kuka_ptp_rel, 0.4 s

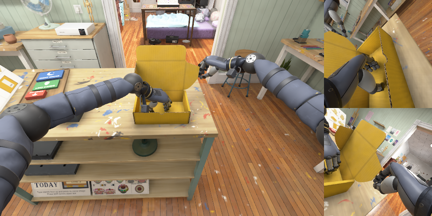R joints 78 38 -69 58 116 -39 -45, 756 -194 146, 35 36 -86, 62 60 50, 0, tips 15 39 125, 21 52 126, 4 54 125, -13 51 122, -28 54 109. L joints 81 19 -89 69 88 -45 -30, 661 0 18, 25 5 -97, -30 95 -2, 48, tips 14 -14 124, 20 -77 124, 4 -79 125, -12 -79 122, -27 -81 109. Torso joints 625. Base. Head -1 42. Camera 128 -1 504, 75 -1 -66, -2 -100 0

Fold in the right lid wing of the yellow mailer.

R: PTP_REL {A1 0.11, A2 -0.47, A3 0.01, A4 -0.44, A5 -0.18, A6 0.00, A7 0.07}
R: SET_thumb({thumb_x 3.2, thumb_y 21.1, thumb_z -9.7})
R: SET_index({index_x -0.8, index_y -10.7, index_z -5.9})
R: SET_middle({middle_x 0.0, middle_y -6.4, middle_z -2.9})
L: PTP_REL {A1 -0.07, A2 0.10, A3 0.01, A4 0.08, A5 -0.02, A6 0.04, A7 -0.03}
L: GRIP(50.7)
L: SET_thumb({thumb_x 0.9, thumb_y 0.7, thumb_z 0.6})
L: SET_index({index_x 0.5, index_y -2.2, index_z 1.2})
